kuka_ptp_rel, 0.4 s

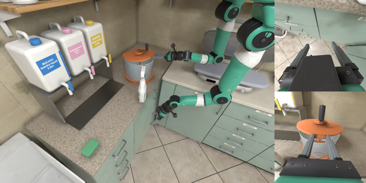R joints -21 -18 122 127 46 53, 390 -198 1120, 94 -26 -24, -26 -96 0, 40. L joints 0 -6 78 0 -43 0, 329 200 828, 48 0 -88, 0 -100 0, 80. Torso joints 456. Base. Camera 311 777 1618, 17 -72 -68, -97 -23 1

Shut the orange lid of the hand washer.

R: PTP_REL {A1 -0.16, A2 -0.42, A3 -5.29, A4 -3.73, A5 -2.55, A6 5.99}
R: GRIP(34.8)
L: PTP_REL {A1 0.03, A2 -0.12, A3 0.10, A4 0.01, A5 -0.01, A6 -0.04}
